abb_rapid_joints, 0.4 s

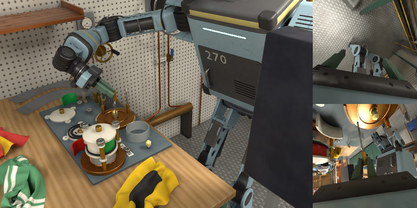R joints 92 58 -75 85 132 -95 82, 438 -274 973, -45 66 -60, -82 -57 0, 12. L joints -25 8 3 137 -156 84 -155, 153 221 708, 8 -29 -95, 37 -88 30, 110. Torso joints 447. Base. Camera 976 542 1487, -59 -63 -51, -72 69 -3
T_ROB_R: MoveAbsJ [91.8,57.6,-75.3,84.6,132.0,-94.9,81.8], vmax, fine, tool0;
T_ROB_R: g_MoveTo 12.5;
T_ROB_L: MoveAbsJ [-25.3,7.8,2.8,136.9,-155.9,83.9,-154.5], vmax, fine, tool0;
T_ROB_L: g_MoveTo 110.0;
Set_torso [447.4];
Set_base [0.0,0.0,0.0];

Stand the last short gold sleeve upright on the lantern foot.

T_ROB_R: MoveAbsJ [91.7,57.4,-76.1,84.1,131.8,-94.4,81.0], vmax, fine, tool0;
T_ROB_R: g_MoveTo 8.5;
T_ROB_L: MoveAbsJ [-25.4,7.8,2.8,136.8,-155.9,83.8,-154.6], vmax, fine, tool0;
Set_base [-0.2,-0.1,0.0];
